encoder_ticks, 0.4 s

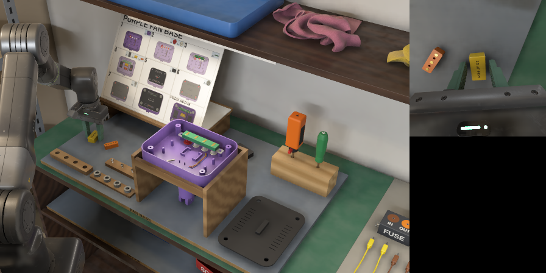R joints 0 64 63 0 53 21, 685 -63 811, 0 0 -100, 35 94 0, 40. Torso joints 482. Camera -757 -458 1908, 79 1 -61, 1 -100 -1
2046,2781,2761,2051,2648,2283,40,482

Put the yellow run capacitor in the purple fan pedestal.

2046,2782,2761,2051,2648,2283,14,482
